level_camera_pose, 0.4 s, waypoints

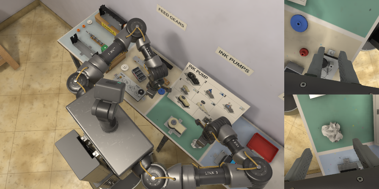R 380 1253 261, 0 100 1, 67 -1 74, 79. L 111 1263 544, 0 100 0, -54 0 -84, 27. Base. Camera 1385, 3 92 39, 100 -3 0
R595813315500600501567499574079 L528816386500600500446500416027 B500500500

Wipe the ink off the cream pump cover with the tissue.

done
